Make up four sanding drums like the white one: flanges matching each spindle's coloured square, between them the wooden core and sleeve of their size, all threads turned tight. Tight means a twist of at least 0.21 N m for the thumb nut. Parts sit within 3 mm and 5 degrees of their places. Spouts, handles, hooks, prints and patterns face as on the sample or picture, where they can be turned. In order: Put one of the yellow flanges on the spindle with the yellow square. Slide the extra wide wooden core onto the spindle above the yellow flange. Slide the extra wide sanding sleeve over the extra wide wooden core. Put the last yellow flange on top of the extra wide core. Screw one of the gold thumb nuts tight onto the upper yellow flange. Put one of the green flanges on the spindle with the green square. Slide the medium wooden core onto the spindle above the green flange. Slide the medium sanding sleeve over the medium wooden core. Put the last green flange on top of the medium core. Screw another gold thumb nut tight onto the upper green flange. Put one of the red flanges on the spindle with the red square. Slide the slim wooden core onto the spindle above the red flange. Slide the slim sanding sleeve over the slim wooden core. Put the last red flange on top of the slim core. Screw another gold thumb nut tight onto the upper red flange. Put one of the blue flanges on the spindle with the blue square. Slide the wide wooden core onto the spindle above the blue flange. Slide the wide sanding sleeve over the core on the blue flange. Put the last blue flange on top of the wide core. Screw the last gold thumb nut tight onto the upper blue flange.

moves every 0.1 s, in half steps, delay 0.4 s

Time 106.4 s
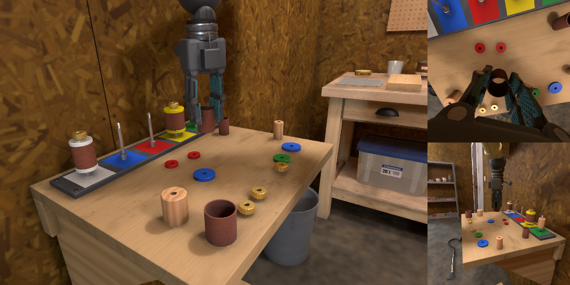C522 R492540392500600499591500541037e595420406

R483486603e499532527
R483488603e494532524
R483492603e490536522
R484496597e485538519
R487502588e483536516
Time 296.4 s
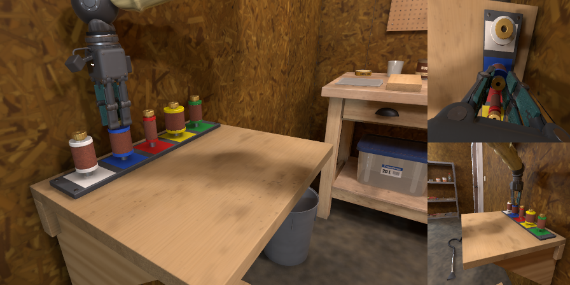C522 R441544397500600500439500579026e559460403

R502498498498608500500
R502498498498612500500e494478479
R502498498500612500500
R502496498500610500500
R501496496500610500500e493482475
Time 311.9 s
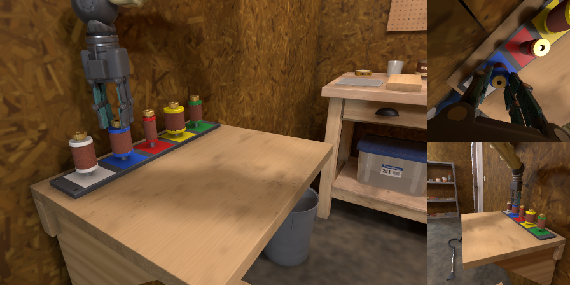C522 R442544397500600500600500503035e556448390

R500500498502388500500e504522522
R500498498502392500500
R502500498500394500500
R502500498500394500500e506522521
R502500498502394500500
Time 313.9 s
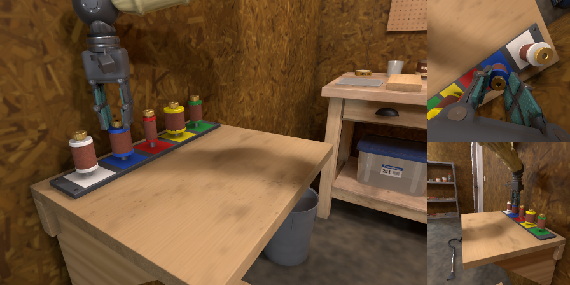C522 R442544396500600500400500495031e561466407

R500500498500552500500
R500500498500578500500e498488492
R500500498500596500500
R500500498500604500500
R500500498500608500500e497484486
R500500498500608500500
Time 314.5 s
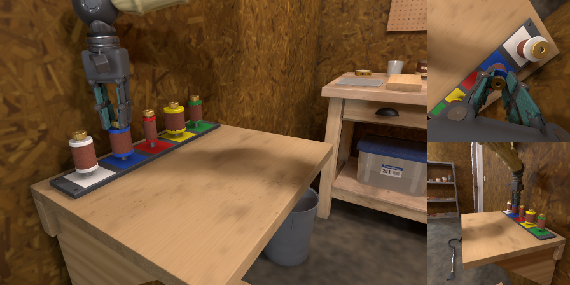C522 R442544396500600500401500513026e560465406

R502498498500606500500
R502498498500606500500e497480484
R502498498500606500500
R502498498498606500500
R502498498498610500500e494480481
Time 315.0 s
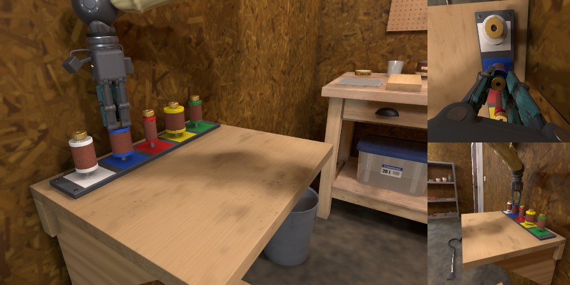C522 R441545397500600500453500588026e559460403

R502498498500612500500
R502498498500612500500e493480477
R501498496500612500500
R501498496498612500500
R501498496498604500500e493480475
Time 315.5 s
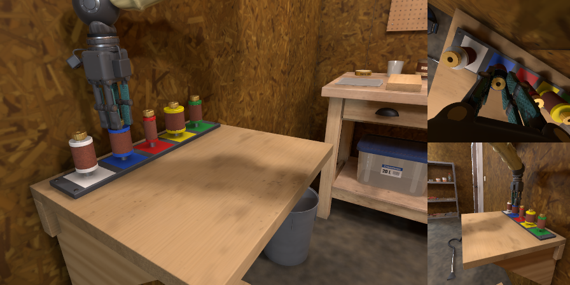C522 R441545397500600500548500588026e558455398

R500498498500588500500
R500498498500570500500
R499496496500554500500
R500496498500544500500e498494492
R500496498500540500500
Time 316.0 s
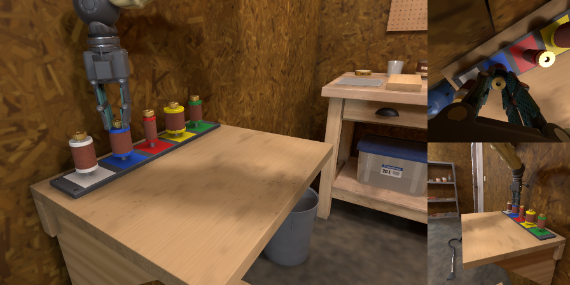C522 R442545397500600500600500505026e557449391

R500496498498540500500
R500496498500540502500
R502496498500540502500
R502496498500540500490
R502496498500542500500
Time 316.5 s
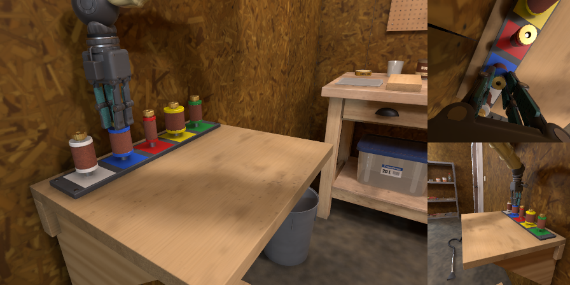C522 R442545397501600500590499456025e555447387

R502496498500542500500e498494488
R502496498500542500500
R502496498500542500500
R502496498500538500500
R502496498500528500500
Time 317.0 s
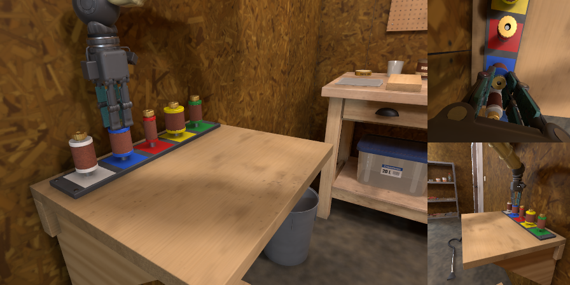C522 R442545397500600500568500427025e554444384

R502496498500516500500
R502496498500508500500
hold
hold
R502496498500502500514
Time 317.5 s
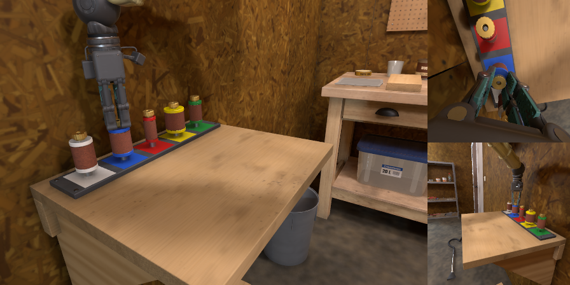C522 R442545397500600500541500409025e554443381

hold
hold
hold
R500496500
R500486500
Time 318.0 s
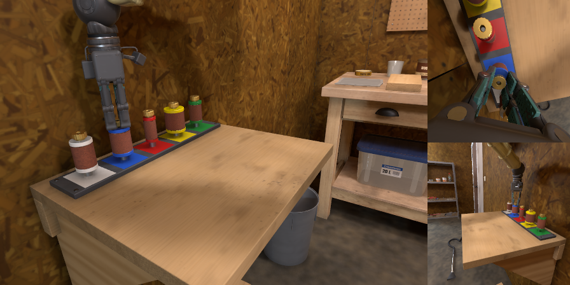C522 R442545397500600500538500408028e554443380

R506472497500496500500e509488504
R513460491500484500500e518476509
R527458480500474500500e530462508
R546462466502468500500e543446510
R560470454502464500531
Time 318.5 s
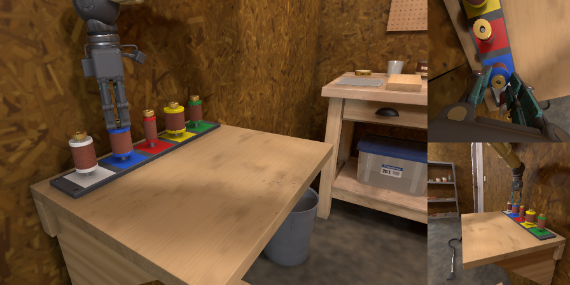C522 R442543397500600500538500407039e554442380

R568476450500462500500
R573484447500462498500
R573490447500462498500e554452514
R568492450500462498500e551462519
R563494455500464498500e545470520
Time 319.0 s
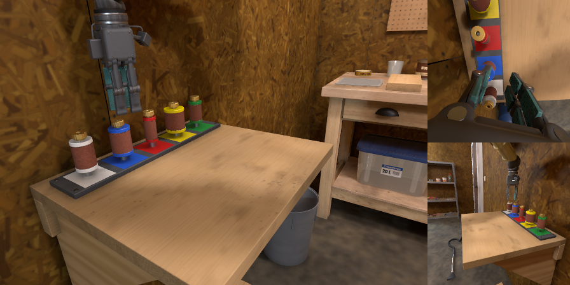C522 R449535392500600500555500417039e563431382

R550496464500464498500
R533498473500464498500
R519500484498472498500
hold
R502500500500498500500
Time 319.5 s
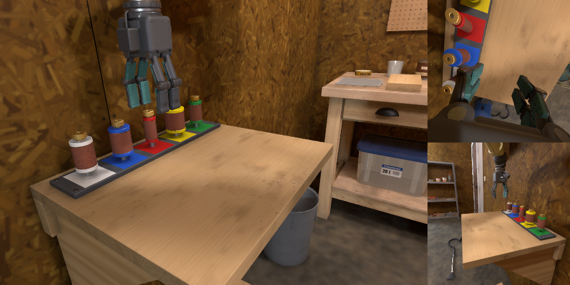C522 R469531377500600501583501444070e577418386

hold
hold
hold
hold
hold
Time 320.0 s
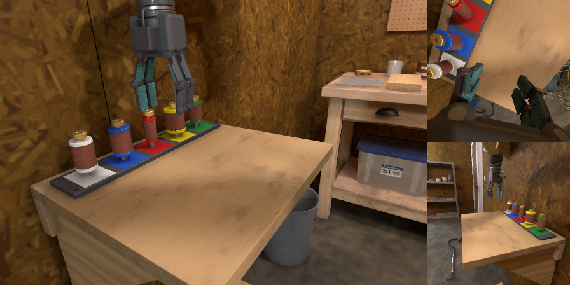C522 R475531374500600500592500461070e581417388

hold
hold
hold
hold
hold
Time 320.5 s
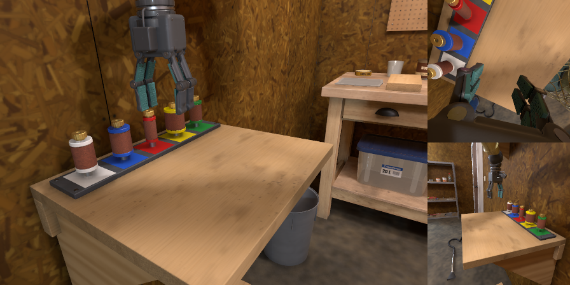C522 R475531374500600500592500461070e581417388

hold
hold
hold
hold
hold
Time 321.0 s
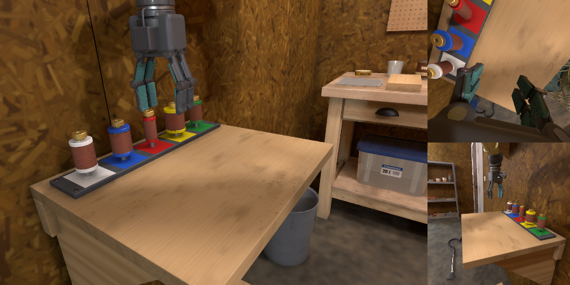C522 R475531374500600500592500461070e581417388

done
